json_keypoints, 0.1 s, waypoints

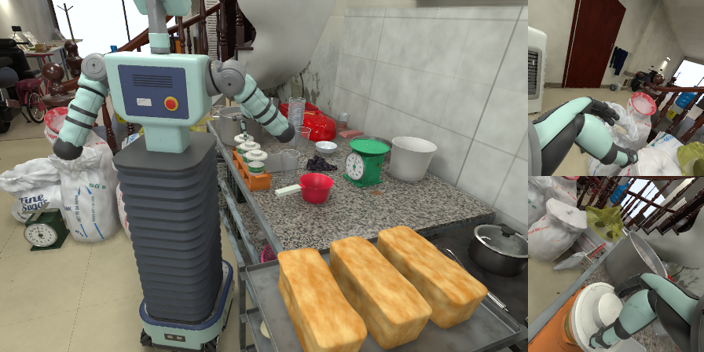R 420 -212 170, 0 0 -100, 94 34 0, 72, tips 13 -3 105, 18 82 106, 3 82 106. L 274 553 285, 91 4 -41, 7 -100 6, 53, tips 13 -6 105, 18 -72 106, 3 -72 105. Base. Camera -1064 -480 731, 88 9 -47, 12 -99 3
{"right": {"points": [420.1, -211.7, 290.0, 377.4, -227.8, 169.9, 463.5, -196.3, 170.1], "thumb": [13.1, -2.7, 104.9], "index": [17.9, 81.5, 105.5], "middle": [3.3, 81.6, 105.6]}, "left": {"points": [165.3, 547.8, 334.3, 277.1, 516.3, 287.0, 271.7, 589.0, 282.2], "thumb": [12.6, -6.5, 104.8], "index": [17.5, -72.2, 105.6], "middle": [3.3, -72.0, 105.5]}, "base": [0.0, 0.0, 0.000]}

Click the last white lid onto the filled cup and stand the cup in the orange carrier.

{"right": {"points": [418.4, -216.3, 324.8, 374.7, -231.7, 205.0, 461.0, -200.6, 204.6], "thumb": [13.2, -3.2, 104.6], "index": [17.7, 82.0, 105.2]}, "left": {"points": [165.3, 546.9, 334.8, 277.1, 515.3, 287.5, 271.7, 588.2, 282.7], "thumb": [12.7, -6.0, 104.7], "index": [17.5, -71.6, 105.6], "middle": [3.3, -72.0, 105.4]}, "base": [0.1, 0.0, 0.000]}
